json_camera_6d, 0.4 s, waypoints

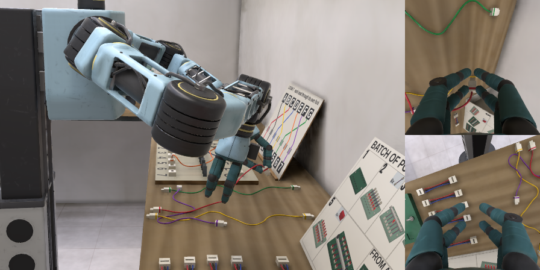R 36 120 1020, -28 93 24, 21 -18 96, 23, tips 19 -20 132, 19 20 131, -19 20 131, -19 -20 131. L 170 86 1342, 52 86 1, 86 -52 -1, 3, tips 19 10 131, 19 -10 131, -19 -14 132, -19 13 132. Base. Camera 509, 3 -97 -24
{"right": {"position": [0.036, 0.120, 1.020], "rotation": [-0.935, -0.323, 0.147, 0.212, -0.178, 0.961], "gripper": 0.023, "thumb": [0.019, -0.020, 0.132], "index": [0.019, 0.020, 0.131], "middle": [-0.019, 0.020, 0.131], "ring": [-0.019, -0.020, 0.131]}, "left": {"position": [0.170, 0.086, 1.342], "rotation": [0.003, -0.014, 1.000, 0.857, -0.516, -0.010], "gripper": 0.003, "thumb": [0.019, 0.010, 0.131], "index": [0.019, -0.010, 0.131], "middle": [-0.019, -0.014, 0.132], "ring": [-0.019, 0.013, 0.132]}, "base": [0.000, 0.000, 0.000]}

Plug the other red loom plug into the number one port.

{"right": {"position": [-0.004, 0.111, 1.126], "rotation": [-0.902, -0.428, 0.050, 0.147, -0.198, 0.969], "gripper": 0.023, "thumb": [0.019, -0.021, 0.132], "index": [0.019, 0.020, 0.132], "middle": [-0.019, 0.020, 0.131], "ring": [-0.019, -0.020, 0.131]}, "left": {"position": [0.120, 0.067, 1.361], "rotation": [-0.514, 0.236, 0.825, 0.796, -0.228, 0.561], "gripper": 0.004, "thumb": [0.019, 0.010, 0.131], "index": [0.019, -0.010, 0.131], "middle": [-0.019, 0.001, 0.126], "ring": [-0.019, -0.001, 0.126]}, "base": [0.000, 0.000, 0.000]}
